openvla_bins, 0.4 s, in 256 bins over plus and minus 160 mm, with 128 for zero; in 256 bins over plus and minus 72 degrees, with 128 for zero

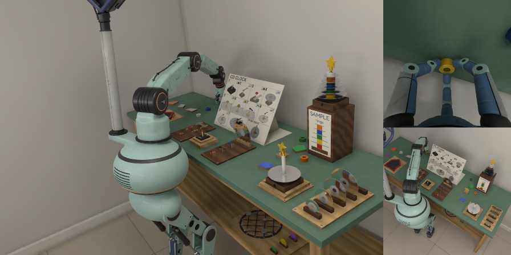R 223 -150 2162, 29 74 61, -56 -39 73, 27, tips 0 -22 146, 17 10 146, -19 10 146. Base. Camera 742, -15 -91 -39

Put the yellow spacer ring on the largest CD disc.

125 118 119 128 128 128 21 128 128 128 128 128 128 128 128 128 128 128 128
